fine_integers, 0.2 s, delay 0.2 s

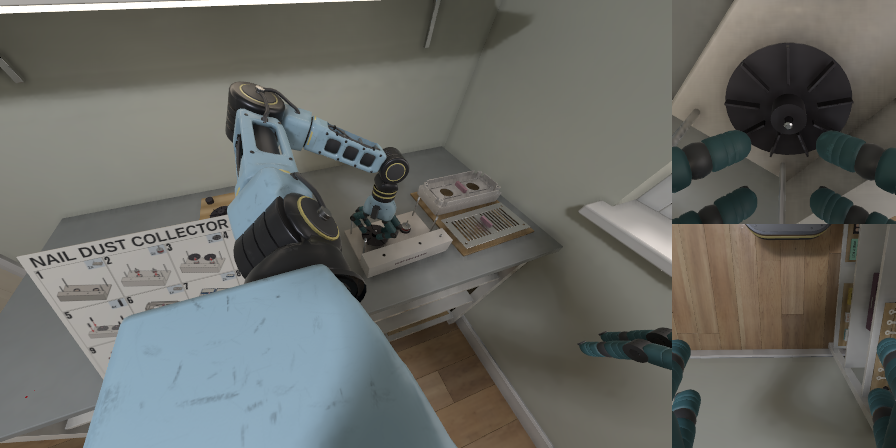R 411 -21 275, 0 0 -100, 0 100 0, 112, tips 19 -66 131, 19 66 131, -19 66 131, -19 -66 131. L 306 439 56, -14 -11 -98, 68 -74 -1, 33, tips 19 24 109, 19 -25 109, -19 -23 109, -19 23 109. Base. Head 72 49. Camera 77 77 578, 20 63 -75, 95 -30 0
41115,-2093,27499,0,-31392,23,11170,1856,-6584,13116,1857,6568,13122,-1857,6568,13122,-1857,-6569,13122,30559,43875,5612,28644,11175,-2608,3257,1857,2409,10947,1857,-2469,10914,-1857,-2298,10856,-1857,2287,10873,0,0,0,12620,8510

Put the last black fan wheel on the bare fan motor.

41061,-2130,27521,-1,-31406,6,11170,1856,-6583,13116,1857,6567,13123,-1857,6567,13123,-1857,-6567,13123,25866,50200,11563,28871,10497,-2681,3150,1857,2443,10929,1857,-2370,10886,-1857,-2354,10871,-1857,2325,10849,11,-1,-4,12615,8510
